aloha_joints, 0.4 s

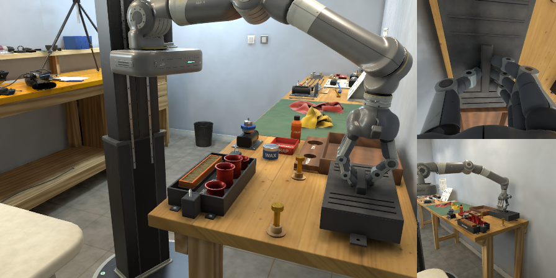R joints -18 79 -25 41 5 78 135, 787 111 102, -5 -2 -100, -92 -39 5, 16, tips 0 -22 175, 30 17 178, 0 17 178, -30 17 178. Torso joints 982. Base. Camera 1079 -689 440, -69 66 -30, 69 72 0
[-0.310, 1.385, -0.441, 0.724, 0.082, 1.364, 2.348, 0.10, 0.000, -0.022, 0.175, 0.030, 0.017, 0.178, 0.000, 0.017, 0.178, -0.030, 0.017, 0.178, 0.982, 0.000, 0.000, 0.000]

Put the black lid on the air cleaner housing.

[-0.374, 1.105, -0.448, 1.147, 0.116, 1.218, 2.298, 0.01, 0.000, 0.005, 0.163, 0.030, 0.003, 0.173, 0.000, 0.002, 0.172, -0.030, 0.003, 0.173, 0.982, 0.000, 0.000, 0.000]
